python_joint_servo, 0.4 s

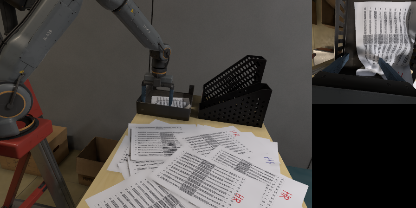R joints -52 32 99 0 49 141, 458 471 768, 0 -1 -100, 100 2 0, 116. Torso joints 474. Camera 621 -510 1225, -15 90 -40, 98 19 6
arm.servo_j([-0.905, 0.562, 1.730, -0.001, 0.855, 2.459])
arm.gripper.move(0.116)
torso.move(0.474)

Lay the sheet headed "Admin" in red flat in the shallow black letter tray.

arm.servo_j([-0.893, 0.569, 1.721, 0.006, 0.865, 2.496])
arm.gripper.move(0.121)
